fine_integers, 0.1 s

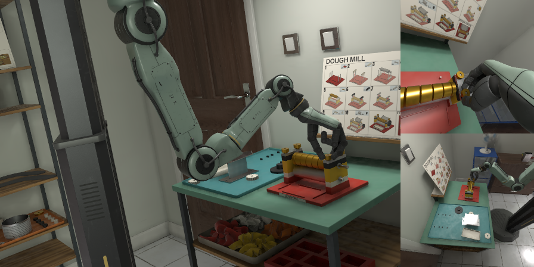R 588 76 907, 0 0 -100, 94 -34 0, 15, tips 15 39 148, 31 73 150, 8 74 149, -14 50 68. Base. Camera -1 -1158 1300, 16 97 -20, 97 -19 -16
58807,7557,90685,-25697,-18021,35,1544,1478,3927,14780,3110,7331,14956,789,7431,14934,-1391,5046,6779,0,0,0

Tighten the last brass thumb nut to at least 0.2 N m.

58802,7498,90773,-26086,-17445,58,87,2651,6632,13776,2845,5942,14451,698,6074,14326,-1424,5186,6751,-1,0,-1
